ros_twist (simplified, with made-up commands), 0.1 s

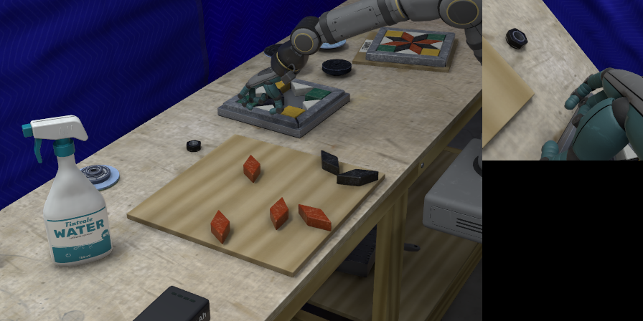R 556 182 62, 0 1 -100, 100 8 0, 26, tips 13 13 91, 13 66 92, 5 36 61. Base. Camera -273 1466 802, 50 -72 -49, -83 -55 -4

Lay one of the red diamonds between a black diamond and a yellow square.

twist: {linear: {x: -0.103, y: 0.215, z: -0.002}, angular: {x: -0.05, y: 0.01, z: 0.23}}
gripper: {position: 0.026}
thumb: {thumb_x: 0.000, thumb_y: 0.000, thumb_z: 0.000}
index: {index_x: 0.000, index_y: 0.000, index_z: 0.000}
middle: {middle_x: 0.000, middle_y: 0.000, middle_z: 0.000}
cmd_vel: {linear: {x: 0.000, y: 0.000}, angular: {z: 0.00}}
